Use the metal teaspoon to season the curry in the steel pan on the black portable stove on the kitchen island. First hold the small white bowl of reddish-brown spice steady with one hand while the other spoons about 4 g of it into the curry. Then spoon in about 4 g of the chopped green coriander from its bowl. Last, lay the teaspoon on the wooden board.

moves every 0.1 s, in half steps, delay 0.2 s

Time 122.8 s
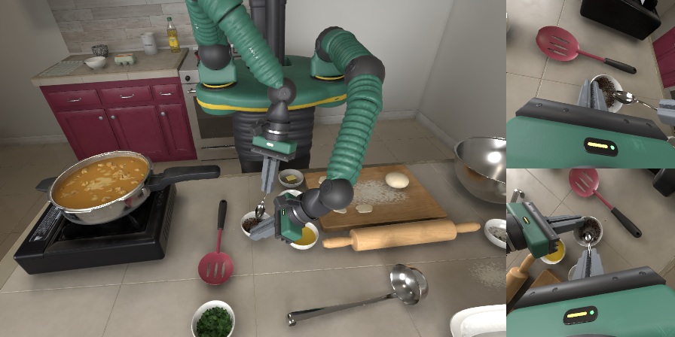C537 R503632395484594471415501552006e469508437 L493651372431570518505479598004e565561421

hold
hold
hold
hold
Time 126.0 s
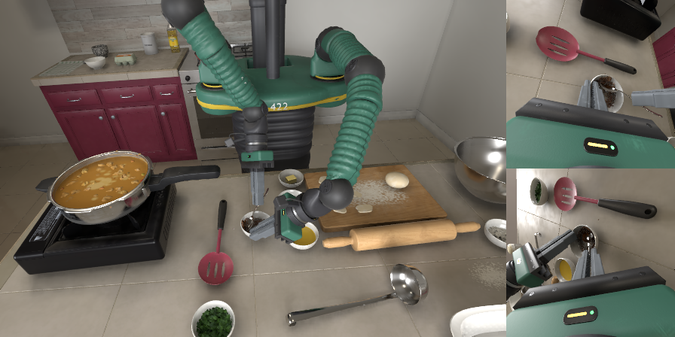C537 R496644394499581442447549569006e460520427 L492651372431570518505479598004e565561421

R500502506498484542500
R503506506497482554500e589526495
R505510506498480564500
R507512507498484566500
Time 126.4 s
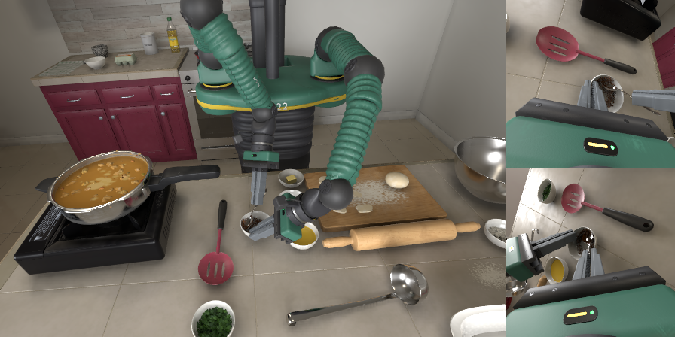C537 R495645394485578439430535562006e470521427 L492651372431570518505479598004e565561421

R510510508495488563500e602568502
R511500506489492548500
R511490503482498527500
R513486502482500513500
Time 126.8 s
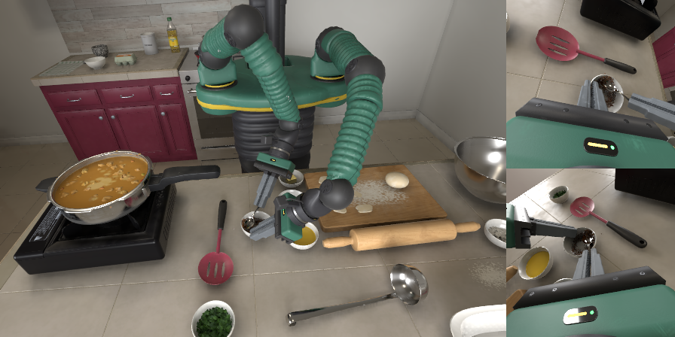C537 R497648396458563435415499553006e493532427 L493651372431570518505479598004e565561421

R514488501487500506500
R516488499485500508500e522530504
R517486498481500512500e516542497
R511486498484498509500e509538495
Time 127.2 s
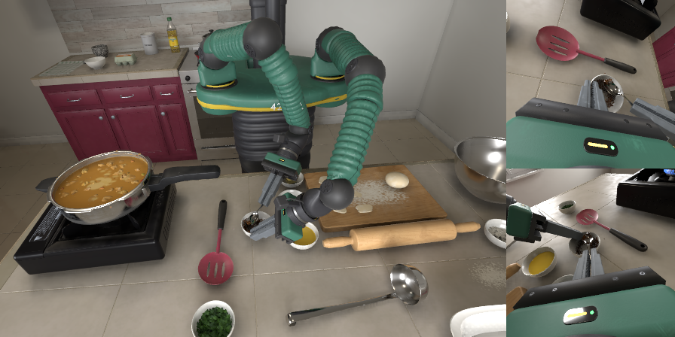C537 R500645395452550428415496553006e503539429 L493651372431570518505479598004e565561421

R503486500490498504500e496520493
hold
hold
R499496501499500501500
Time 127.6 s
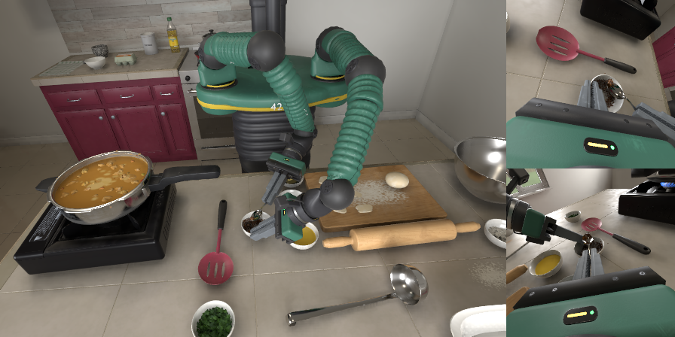C537 R502643395450540423415496553006e505546428 L493651372431570518505479598004e565561421

hold
hold
R499496501
R493488501500502500500
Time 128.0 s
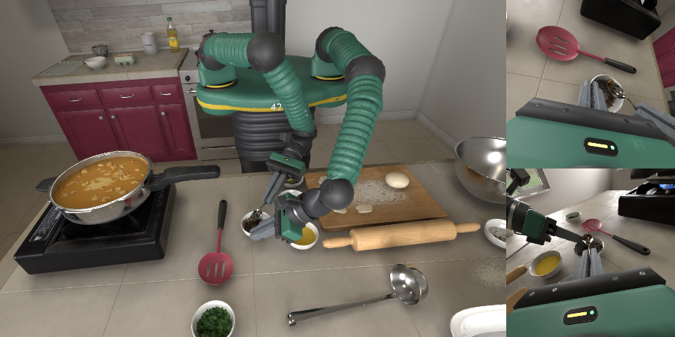C537 R502643395450539423415496553006e505547428 L493651372431570518505479598004e565561421

R489474502500506500500
R480454502500510500500
R472436501500514500500
R463420501500518500500e460436501
